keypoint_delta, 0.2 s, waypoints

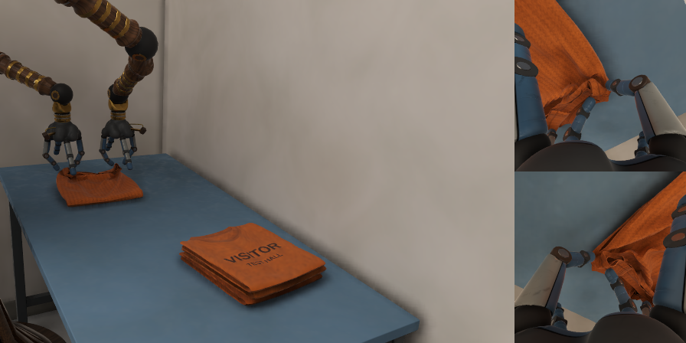R -533 619 2008, -1 100 0, -84 -1 -54, 34, tips 0 -27 179, 145 0 158, 0 27 179, -145 0 158. L -714 619 1897, 0 100 0, -84 0 -54, 35, tips 0 27 179, 144 0 159, 0 -27 179, -145 0 158. Base. Camera 1489, 2 30 96, 100 -7 0

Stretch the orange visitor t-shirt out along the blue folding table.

R502490500495501497503501502t500500500i501500500m500501500r499500500 L499491498503500503496500498t500500500i502500498m500501500r500500500 B500500500
